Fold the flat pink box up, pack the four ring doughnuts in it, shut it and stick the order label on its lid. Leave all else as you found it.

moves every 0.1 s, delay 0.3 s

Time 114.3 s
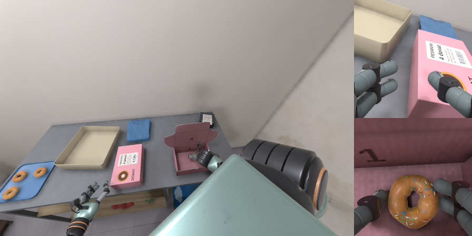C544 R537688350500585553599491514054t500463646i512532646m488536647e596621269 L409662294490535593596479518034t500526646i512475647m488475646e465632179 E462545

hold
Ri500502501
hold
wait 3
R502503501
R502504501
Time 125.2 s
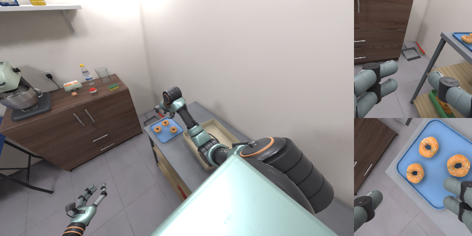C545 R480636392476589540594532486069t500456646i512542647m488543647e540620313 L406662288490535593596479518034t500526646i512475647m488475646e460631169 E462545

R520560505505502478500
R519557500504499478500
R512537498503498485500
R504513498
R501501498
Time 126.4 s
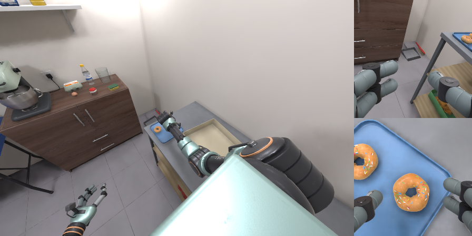C545 R493673399518585549597491478069t500456646i512542647m488543647e530624304 L406662288490535593596479518034t500526646i512475647m488475646e460631169 E462545

hold
R501510503t500499500i500501500
R502522507
R503529507500500499500
R502528505
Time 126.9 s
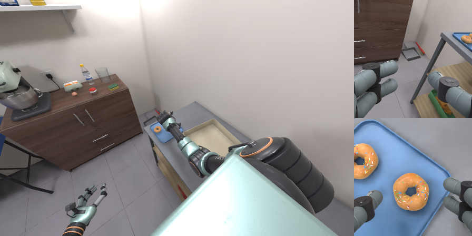C545 R493673398518585549597492478069t500456646i512542647m488543647e529624303 L406662288490535593596479518034t500526646i512475647m488475646e460631169 E462545

R501522501
R500513498
R500505498
R500501498
R501500498
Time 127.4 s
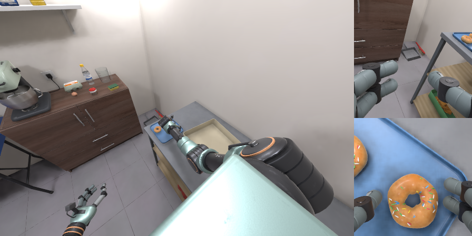C545 R494686402519585549597490478070t500456646i512543647m488543647e527622306 L406662288490535593596479518034t500526646i512475647m488475646e460631169 E462545

Rt500504500i500496500m500496500
Rt500512500i500488500m500488500
hold
Rt500511500i500490500m500490500
Rt500502499i500500499m500499499
Rt500503499i500501499m500497499
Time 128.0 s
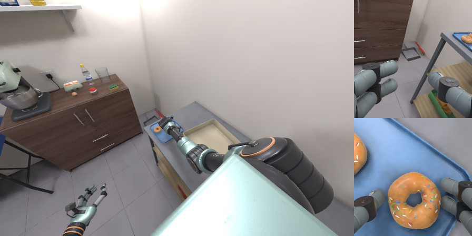C545 R493687402519585549597491478059t500461646i512537647m488537647e527622307 L406662288490535593596479518034t500526646i512475647m488475646e460631169 E462545

hold
Rt500506499i500496499m500493499
Ri500496500
hold
Ri500498500
R500498498
R500489498m500495500
R500479499
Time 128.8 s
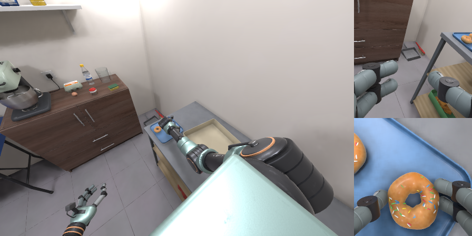C545 R494687402519585549597491478052t500464645i512531646m488534646e527622307 L406661288490535593596479518034t500526646i512475647m488475646e460631169 E462545

R501469499501500500500
R501462497
R499457491
R498454484
R499454478
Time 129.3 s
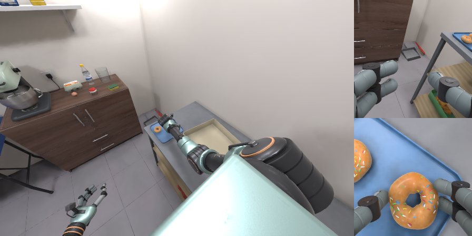C545 R494680402519585550597491478051t500465645i512531646m488534647e528623306 L406661288490535593596479518034t500526646i512475647m488475646e460631169 E462545

R502454475
R504456472
R506460472
R504476482
R502490492
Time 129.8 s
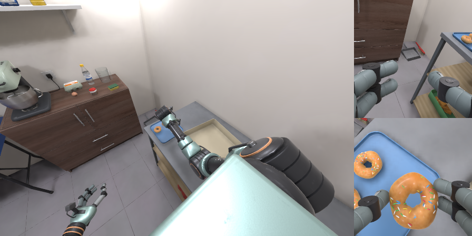C545 R493657394519585550597491479050t500465645i512531646m488534647e530625301 L406662288490535593596479518034t500526646i512475647m488475646e460631169 E462545

R500499498
hold
hold
Rt500505500i500498500m500494499
B497500500
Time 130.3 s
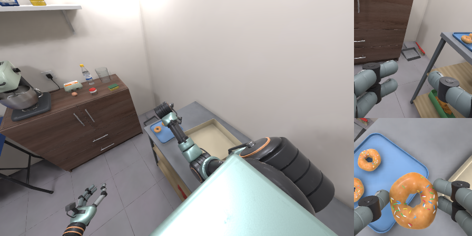C545 R495646387519585550597491478050t500465645i512531646m488534647e531627299 L406662288490535593596479518034t500526646i512475647m488475646e460631169 E462545

B487500499
B472499499
B457499498
B447499497
B442499497
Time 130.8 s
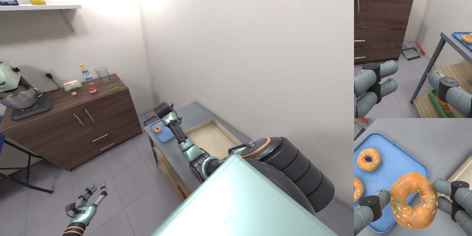C546 R495647386519585549597491478049t500466646i512530646m488533647e532627297 L407662288490535593596479518034t500526646i512475647m488475646e461631167 E462545

B438498497
B440498497
B446499497
Rt500505499i500497500m500494499 B456499498
B466499499
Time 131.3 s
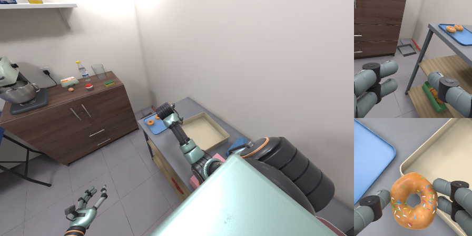C545 R497646384519584550597491478049t500466646i512530646m488533647e534628296 L408661286490535593596479518034t500526646i512475647m488475646e462630166 E462545

B480500500
B493501497
B498505486
B496511469
B492517453
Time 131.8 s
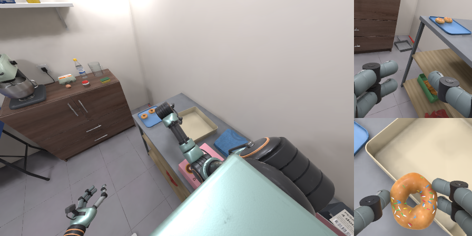C546 R496646385519584550597491478048t500466645i512529646m488533647e533628296 L408661287490535593596479518034t500526646i512475647m488475646e462630166 E462545

B490521441
B488524434
B487526428
B487525429
B490522436
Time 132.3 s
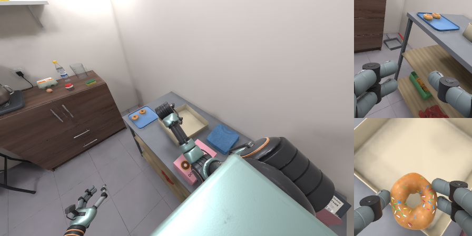C546 R498646383519585550597491478047t500467645i512529646m488533647e535628294 L409661285490535593596479518034t500526646i512475647m488475646e464630163 E462545

B491519446
B493514459
B496508477
B499503490
B500501489
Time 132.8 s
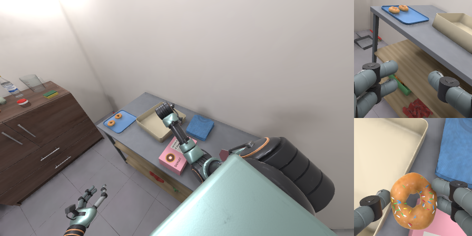C546 R497646384519585550597491478047t500467645i512529646m488533647e535628295 L409661286490535593596479518034t500526646i512475647m488475646e463630165 E462545

B501502477
B501503462
B501505449
B500505438
B500506429
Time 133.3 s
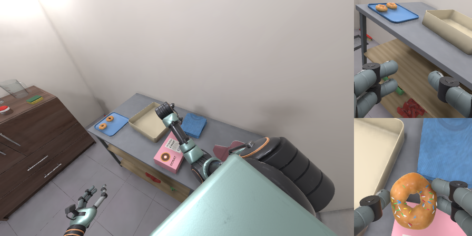C546 R497647384519585550597491478047t500467645i512529646m488532647e535628295 L409662286490535593596479518034t500526646i512475647m488475646e463630165 E462545

B500506422
B501506422
B503507421
B504508422
B504509427
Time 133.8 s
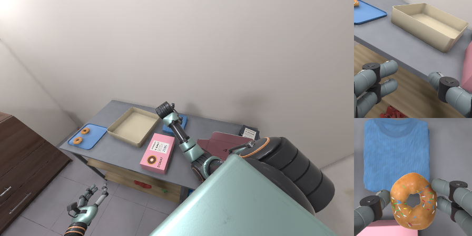C545 R498647388519584550597491478047t500467645i512529646m488532647e536628301 L409662290490535593596479518034t500526646i512475647m488475646e465631172 E462545

B503508435
B502506442
B501504453
B500503465
B500502478
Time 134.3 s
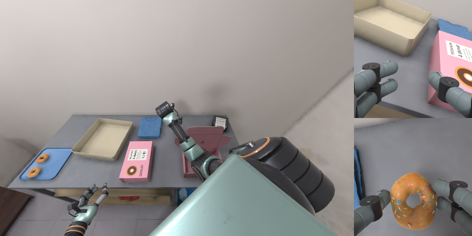C545 R497647388519584550597491478047t500467645i512529646m488532647e536628301 L409662290490535593596479518034t500526646i512475647m488475646e465631172 E462545

hold
hold
hold
hold
hold
